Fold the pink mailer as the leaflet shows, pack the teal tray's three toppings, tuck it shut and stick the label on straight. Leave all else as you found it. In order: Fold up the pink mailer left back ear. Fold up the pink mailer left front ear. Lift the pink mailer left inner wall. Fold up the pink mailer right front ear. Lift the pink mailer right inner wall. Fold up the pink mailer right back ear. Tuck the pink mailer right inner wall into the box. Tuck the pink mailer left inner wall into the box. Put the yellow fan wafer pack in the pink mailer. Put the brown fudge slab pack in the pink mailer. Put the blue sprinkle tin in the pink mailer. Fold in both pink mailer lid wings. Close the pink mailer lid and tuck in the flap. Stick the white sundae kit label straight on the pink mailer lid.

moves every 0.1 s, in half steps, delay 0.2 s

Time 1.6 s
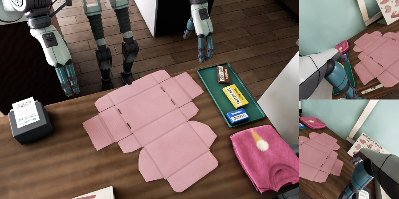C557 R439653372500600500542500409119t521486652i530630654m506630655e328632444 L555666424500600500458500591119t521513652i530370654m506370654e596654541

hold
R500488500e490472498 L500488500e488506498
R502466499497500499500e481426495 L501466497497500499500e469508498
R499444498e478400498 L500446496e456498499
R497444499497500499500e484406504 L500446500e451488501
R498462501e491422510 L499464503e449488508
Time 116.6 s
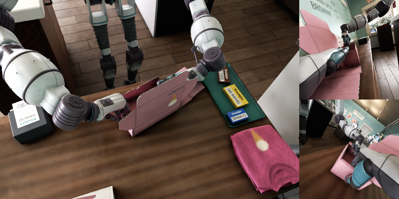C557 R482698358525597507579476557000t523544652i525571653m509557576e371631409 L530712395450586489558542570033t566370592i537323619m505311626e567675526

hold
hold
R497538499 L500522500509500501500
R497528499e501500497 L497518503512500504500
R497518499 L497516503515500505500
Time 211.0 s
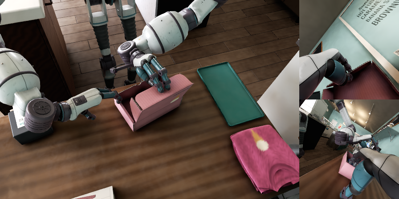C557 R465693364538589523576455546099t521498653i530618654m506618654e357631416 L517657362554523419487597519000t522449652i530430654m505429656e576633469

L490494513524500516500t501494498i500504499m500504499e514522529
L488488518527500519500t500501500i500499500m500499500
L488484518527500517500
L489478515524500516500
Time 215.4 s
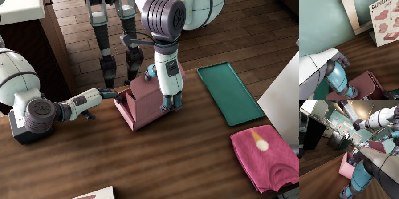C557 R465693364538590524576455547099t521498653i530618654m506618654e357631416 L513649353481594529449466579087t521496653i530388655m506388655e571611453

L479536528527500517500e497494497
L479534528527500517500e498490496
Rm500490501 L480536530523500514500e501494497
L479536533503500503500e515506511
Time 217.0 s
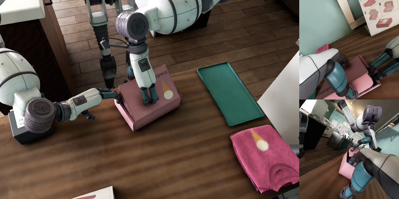C557 R465693364538589524576455547099t521498653i530618654m505618655e357631416 L499679374495600507446491584092t521500653i530388655m506388654e578623464

L496530506489500494500t500493501
L499524503t500493501i499502500m500503501
Lt501490501i499505500m500504501
Lt501487501i500507501m500506501
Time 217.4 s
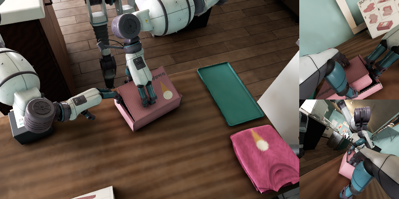C557 R465693364538589523576455547099t521498653i530618654m506618655e357631416 L498683375503600495446505584091t521498653i530387655m505386653e578625465

Lt501487501
Li500506500
R497512499t500502500i500497500m501493500 Li500505500
R488498492t500505500i500494500m500494500 L502516499508498503500i500506500
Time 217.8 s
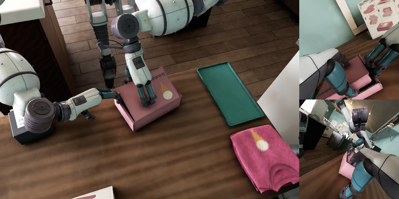C557 R465693364538589524576455546099t521498653i530618654m506618655e357631416 L498683375503600495446506584087t521496654i530389655m505386654e578625465

R473478487t500508500i500491500m500491500 L500516500509498507500
R459450495t500510500i500490500m500488500e460458502 L501516502512500508500
R451430512t500511500i500490500m500491500e442448511 L499518503512500508500t501490500i500505500
R442428526494496502500t500511500i500490500m500490500e432446520 L500520504514500507500t501491500
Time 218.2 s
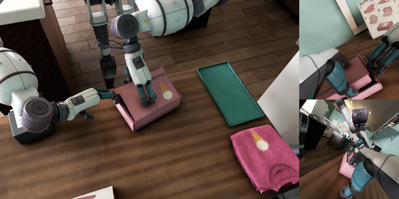C557 R461690363536590523577457547085t521505653i530610654m506611655e352627416 L498683375503600496446505584087t521495654i530389655m505386653e578625465

R439438530489490505500t500510500i500489500m500490500 L498520505515500511500
R444460526481486506500t500510500i500489500m500489500 L498522505521498513500i500505500
R449482519474482506500t500509500i500489500m500489500 L498522505524498516500t500494500m501507501
R453498513473480507500t500509500i500489500m500489500 L498526505527500517500
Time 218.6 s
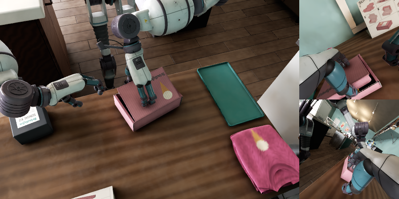C557 R449675368533593518576463553058t521518653i530596654m506598655e338615421 L498683376500600500446501584089t521494654i530387654m505383653e578625465

R456504510473480509500t500509500i500496500m500494500 L498528505527500517500i500507501
R459506511472480510500t500504500i500496500m500494500 L498528505521500515500t500487500i500509501m500511501
R459506511472480510500t500503500 L501514502t500489500i500509501m500508501
R457504511471480508500i500499500m500499499 L503478501511502506500t500507500i500499501m500498501e507482495
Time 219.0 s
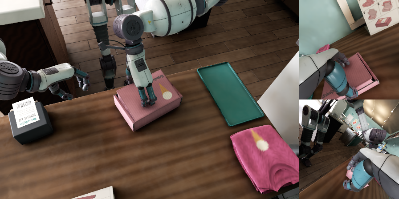C557 R438675371526597502569480569036t521529653i530585654m506586655e331609425 L497684377493599510446488583082t521491653i530389654m506388654e577626465

R458506513473480507500t500500499m500499500 L503448503510504504500i500498500e511466491
R473502509483488505500t500501500 L506450498505504502500m500497500
Rt500506499i500496499m500498499 Li500499500
Rt501511498i500493498m500496498 L501506502
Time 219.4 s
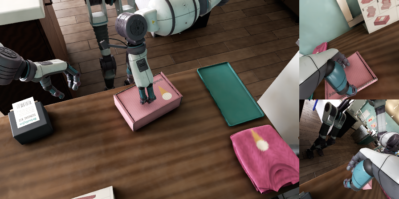C557 R430676372522596484559500581033t521530653i530584654m506583655e324602430 L498677377491599514448483584085t521494654i530389655m506389655e579621464

Rt500501500i500500501m500501500
Ri500503501m500502501
hold
R498500501500500500500 L501498502
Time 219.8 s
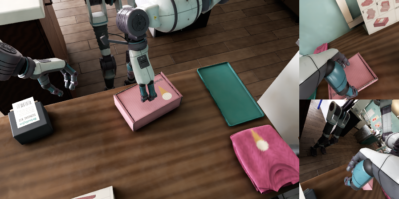C557 R429676373521596484559500581025t522536652i529581654m506582654e325602430 L498676377491598515448482584087t521496653i530388655m506388655e579621464

R487502505490494502500 L508488503500510500500
R470508512481486506500 L518476508498524501500
R459510517473482509500 L528478510498534501500
R457510516472482510500 L534486508498538501500
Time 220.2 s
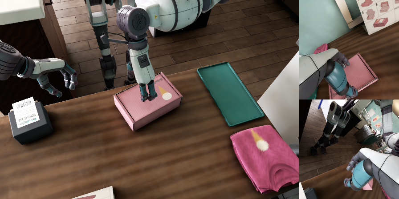C557 R427676373521596480556505583029t521533653i530583654m506583654e322600432 L499674378492598516453482586087t521496653i530388655m506388655e582619466

R456508514471482508500 L533494506501538502500
R456510514471480508500 L533496506501538502500e541478531
R456510514471480508500 L533496506499538503500e541478531
R456508514471482508500 L533494506498538501500e537480532
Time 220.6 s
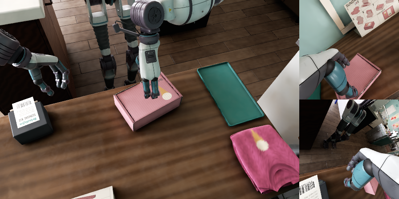C557 R418677375519591462544526586029t521533653i530583654m506583654e315590438 L506671379496598517478483596087t521496653i530388655m506388655e591615472

R454510515472482510500 L531496507498536501500e532484530
R456506514471480508500 L533492506499536503500
R456510514471480508500 L533498506501538502500
R455510512471480508500 L533496506501538502500
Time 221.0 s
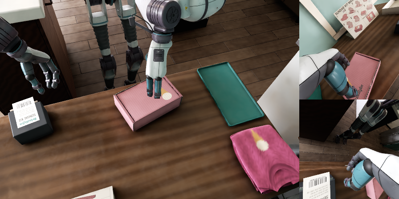C557 R409679377520582446529548583029t521533653i530583654m506583654e309579446 L513669380501599516506484599087t521496653i530388655m506388655e599611478

R455510512472480510500 L533494506498536501500
R454510515472482510500 L533494506498536501500
R453508513469482509500 L533494506501538502500
R453510513469480509500 L533494506501538502500
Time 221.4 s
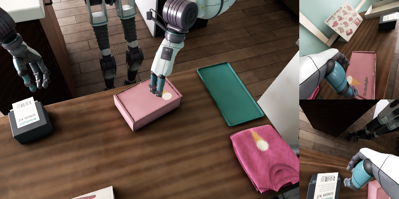C557 R399680379525569433513566573029t521533653i530583654m506583654e306567452 L520668382505599514533485593087t521496653i530388655m506388655e604608484

R455510512471480508500 L533496506500536500500
R453510511471482508500 L533496506500536500500e514486512
R453508511471482508500 L533496506501538502500e513486510
R453510511471480508500 L533494506501538502500
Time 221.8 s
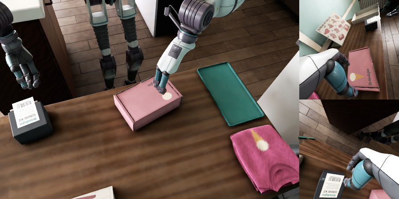C557 R390681381532554422500582557029t521533653i530583654m506583654e304557458 L527667383509599512558485580087t521496653i530388655m506388655e607605487

R453510511471482508500 L533494506500538500500
R453510511471482508500 L533494506498536501500
R467508509479488507500 L521496504500526500500
R486504504491494504500 L510498502
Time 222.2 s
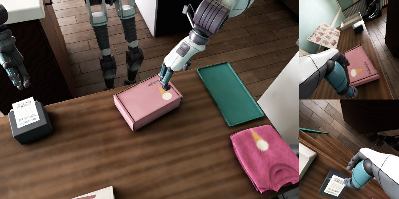C557 R380683384541539417488592537029t521533653i530583654m506583654e303553464 L534665384511599508578486560087t521496653i530388655m506388655e609604489

L502500499
hold
R499500498500502500500
R500500500 L500500500
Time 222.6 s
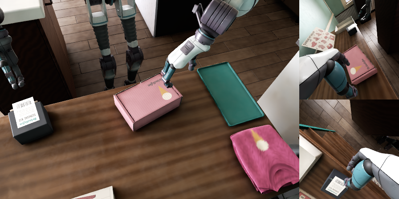C557 R378683384544534417484594530029t521533653i530583654m506583654e302553465 L536665385512599507583486554087t521496653i530388655m506388655e609604489

hold
L499496503
hold
hold
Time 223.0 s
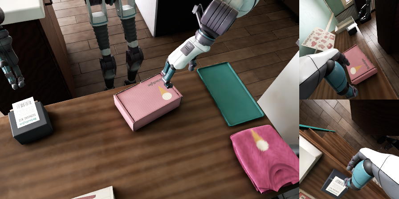C557 R377683384544534417484594530029t521533653i530583654m506583654e302553465 L536665385512599508583486554087t521496653i530388655m506388655e609604489

hold
hold
R514514470
R530526442
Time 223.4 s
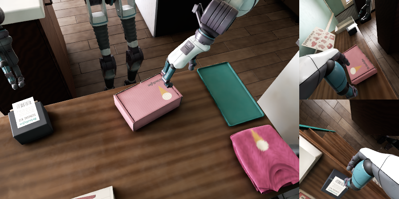C557 R378683384543534417484594530029t521533653i530583654m506583654e302553465 L536664385512599508583486554087t521496653i530388655m506388655e609603489

R534528436
R527520445
R521510457
R517504469
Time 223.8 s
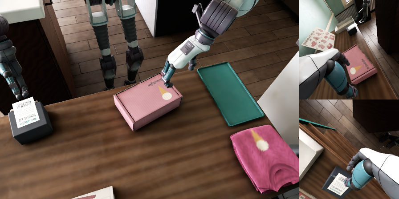C557 R383688372544534417484594530029t521533653i530583654m506583654e304563457 L536664384512599508583486554087t521496653i530388655m506388655e609603489

R510500483500500500500
hold
hold
hold
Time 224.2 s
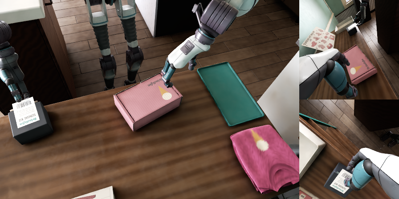C557 R386689368544534417484594530029t521533653i530583654m506583654e305567455 L536664385512599508583486554087t521496653i530388655m506388655e609603489

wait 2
Rt500503500i500497500m500496500 Lt500498500i500501500m500503500
Rt500505500i500496500m500495500 Lt500494500i500505500m500507500
Ri500496500m500495500 Lt500491500i500508500m500510500
Rt500504500i500495500m500495500 Lt500489500i500510500m500511500
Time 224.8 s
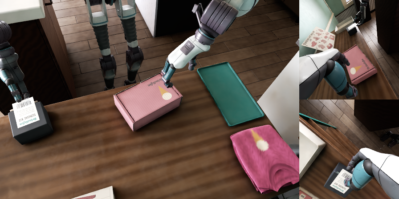C557 R386689368544534417484594530026t522535653i529581654m506581655e305567454 L536664385512599508583486554085t522495653i530389655m506390655e609603489

Rt500503500i500496500m500495500 Lt500490500i500510500m500511500
Rt500503500i500495500m500495500 Lt500491500i500510500m500511500
Rt500503500i500495500m500495500 Lt500491500i500510500m500510500
Rt500503500i500495500m500495500 Lt500491500i500506500m500505500
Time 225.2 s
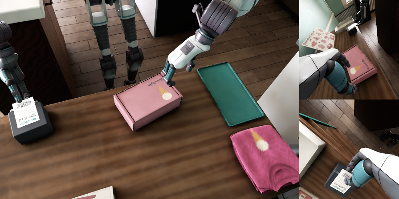C557 R386689368544534417484594530015t522540653i529576655m506574655e305567454 L536664385512599508583486554059t522482654i530402655m506404655e609603489

Rt500504500i500495500m500495500 Lt500497500i500506500m500504500
Ri500495500m500495500 Lt500497500i500504500
Rt499504500i500495500m500495500 Lt500499499i500503499
Rt499504500i500496500 Lt500493499i500505499m500502499
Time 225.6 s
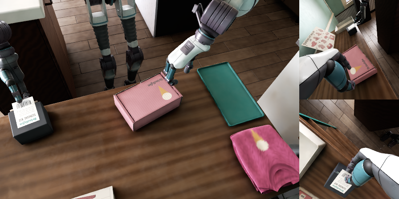C557 R386689368544534417484594530004t522544653i529569655m506568655e305567454 L536664385512599508583486554042t522474654i530411655m506412655e609603489

Rt500504500 Lt500498500i500501500m500500499
Rt500502499i500498499m500498499 Lt500498500i500502500m500501500
Rt501507498i500495498m500496498 Lt499501500i500498500m500499500
Rt501512496i500492497m501495497 Lm500499501
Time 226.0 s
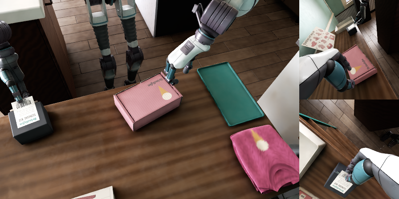C557 R386689368544534417484594530000t521547653i529565655m506565655e305567455 L536664385512599508583486554035t522470653i529415655m506414654e609603489

Rt501513496i500492497 Lt500501500
Rt501513496i500492497m500494498
Rm500494498
hold
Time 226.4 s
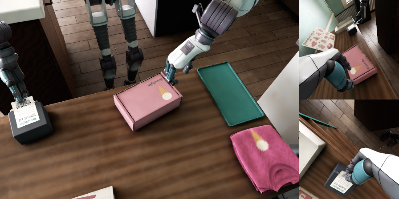C557 R386689368544534417484594530000t522548653i530564654m506564654e305567454 L536664385512599508583486554037t521471653i530413654m506413655e609603489

hold
hold
R497498503
R492492512
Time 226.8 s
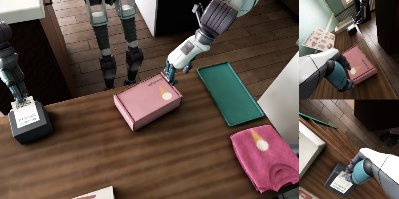C557 R386689368544534417484594530000t521548653i530563654m506564655e305567454 L536664385512599508583486554038t521471653i530413654m506413655e609604489

R488474522
R483448533e489448537
R488428540
R502418542500498500500
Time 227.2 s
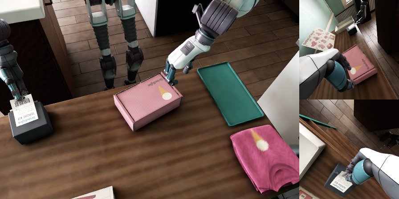C557 R384685371544534417484594530000t522548653i530564654m506563655e303560459 L536664385512599508583486554038t521471653i530413654m506413655e609603489

R534434536
R573464519500498500500
R599492509500496500500
R606502504
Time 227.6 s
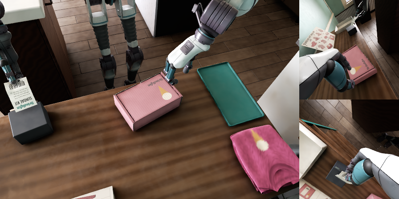C557 R388670379544534417484594530000t522548653i530564654m506563655e303552463 L536664385512599507583486554038t521471653i530413654m506413655e609603489

R606504504500498500500
R606504506500498500500
R606504506500498500500
R606504506502498499500
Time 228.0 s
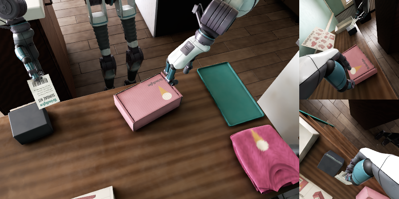C557 R410670380546535418483594531000t522548653i530564654m506563655e306570452 L536664385512599508583486554038t521471653i530413654m506413655e609603489

R606504504502498499500
R606504504500498500500t502513495e554604438
R606506504500498500500
R606504504500498500500
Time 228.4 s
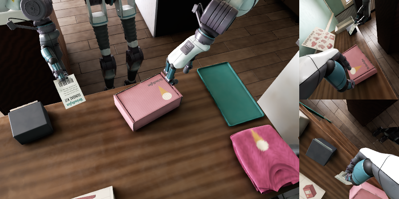C557 R433671382547536419482593531000t522548653i530564654m506563655e315593439 L536664385512599508583486554038t521471653i530413654m506413655e609603489

R606504506500498500500
R606504506500498500500
R606504506501498502500
R604504506501498502500
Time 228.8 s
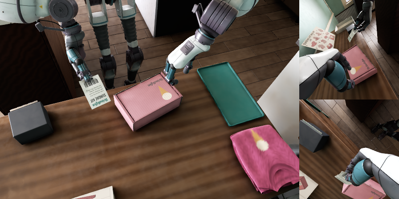C557 R456672383548536420482593531000t522548653i530564654m506563655e331613427 L536664385512599508583486554038t521471653i530413654m506413655e609603489

R606504506500498500500
R606506504500498500500
R604504505500498500500
R604504506500498500500
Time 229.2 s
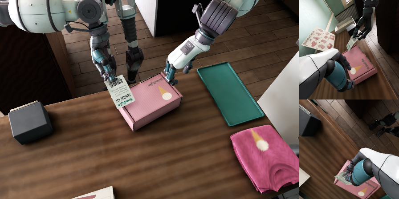C557 R479673384550537422480593531000t522548653i530564654m506563655e353629417 L536664385512599508583486554038t521471653i530413654m506413655e609603489

R580502506
R540502503
hold
hold
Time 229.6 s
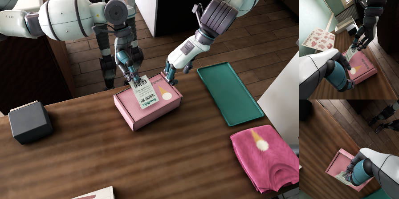C557 R498673385550537422479593531000t522548653i530564654m506563655e370636412 L537664385512599508583486554038t521471653i530413654m506413655e609603489

hold
hold
hold
L502502499
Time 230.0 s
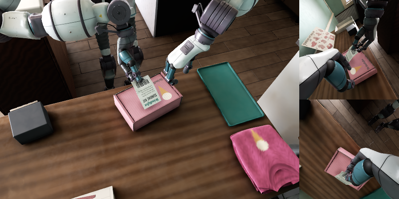C557 R497673385550537422480593531000t522548653i530564654m506563655e370636413 L536664385512599508583486554038t521471653i530413654m506413655e609603489

hold
L500500500
hold
hold
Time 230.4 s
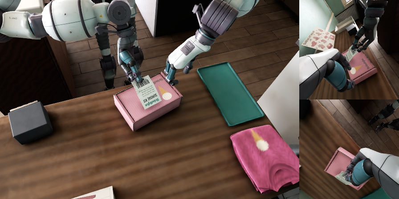C557 R498673385550537422480593531000t522548653i530564654m506563655e370636412 L536664385512599508583486554038t521471653i530413654m506413655e609604489

R499508498500498500500 L465514478
R498518494500496500500 L427530459e456516442
R494526492 L405538449e444518428
R492524492502496499500 L410536446e442520433
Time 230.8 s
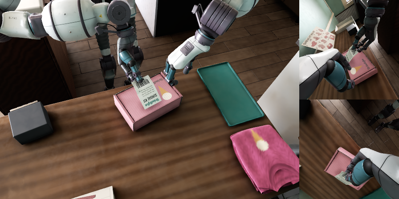C557 R498674385551537422479593531000t522548653i530564654m506563655e369636413 L532666382511599508583486554038t521471653i529413654m506413655e604605483

R494522496 L434548462e450526454
R497520497500496500500 L461558479e466530475
L484556492e482528492
R500504500 L496548500e490524502
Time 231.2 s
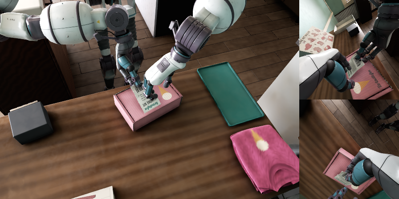C557 R496680383553538424479593531000t522548653i530564654m506563655e367636414 L516676373512599509583485554038t522471653i529413654m506413655e594610472

L500534500e495516504
L500528500
L498520501
hold
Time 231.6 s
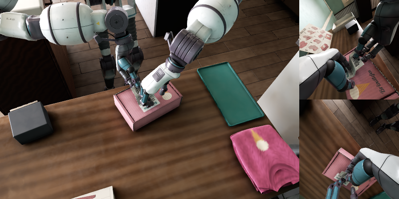C557 R497680383554537424479593531000t522547653i530563654m506563655e366636414 L514685372511599508583486554037t522471653i529414654m506414654e592614473

hold
R501500497 Li501498501
Li501497501m500497501
hold
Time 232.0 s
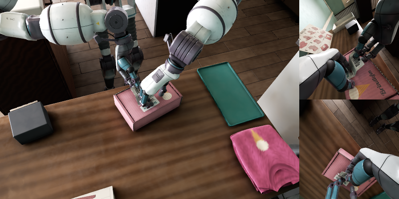C557 R497681383554538424478593531000t522547653i530563654m506563655e366636414 L514685372511599507583487554035t522471653i529415654m506415654e592614473

R500498496m500494497 Lm500496501
Li501496502
R500498496 Lm499495501
Li501495502m499496502
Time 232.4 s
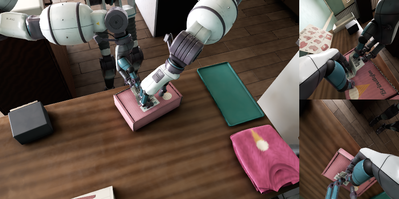C557 R497681383554537424478593531000t522547653i530563654m505563655e366636414 L514685372510599507583488554036t522471653i530415654m506415654e592615473

hold
hold
R500498496t501507498i499497499m501497498 Li500494501
Rt499500500i500499500m500499500 Lm500498501
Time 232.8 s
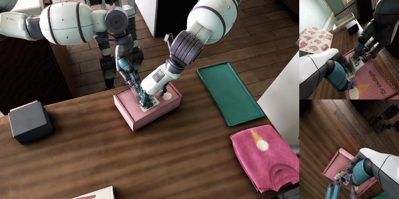C557 R497681383554537424478593531000t521547653i530563654m505563655e366636414 L514685372510599507583488554037t522471653i530415655m505413654e592614473

R500498496t500499500i500501500m500501500 Li500493501
R500498496
R502498495t500499500i500501500m500502500
R502498495i500501500m500502500 Li501493501m501498501
